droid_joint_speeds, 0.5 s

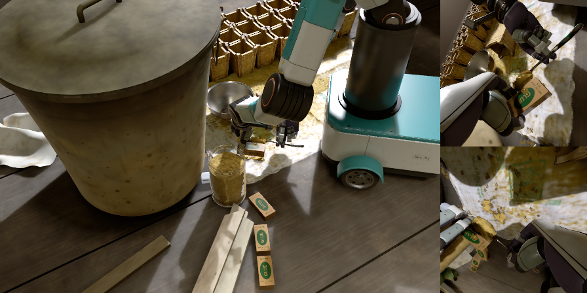R joints 21 9 -50 53 91 -28 57, 265 108 79, -3 100 -6, 5 -6 -100, 0, tips 15 41 121, 23 54 121, 6 55 122, -8 29 64, -17 31 56. L joints 42 38 -75 81 43 -29 -44, 386 147 83, 12 25 -96, -3 97 25, 36, tips 15 -19 122, 24 -71 123, 6 -71 122, -8 -28 65, -16 -31 57. Torso joints 6. Camera 182 1193 1204, 18 -66 -72, -98 -22 -4

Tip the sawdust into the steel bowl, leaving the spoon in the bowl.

[0.00, 0.00, 0.00, 0.00, 0.00, 0.00, 0.00, 1.00, 0.000, 0.000, 0.000, 0.000, 0.000, 0.000, 0.000, 0.000, 0.000, 0.000, 0.000, 0.000, 0.000, 0.000, 0.000, 0.01, -0.01, 0.00, 0.00, 0.01, 0.00, -0.01, 0.76, 0.000, 0.000, 0.000, 0.000, 0.000, 0.000, 0.000, 0.000, 0.000, 0.000, 0.000, 0.000, 0.000, 0.000, 0.000, 0.000]
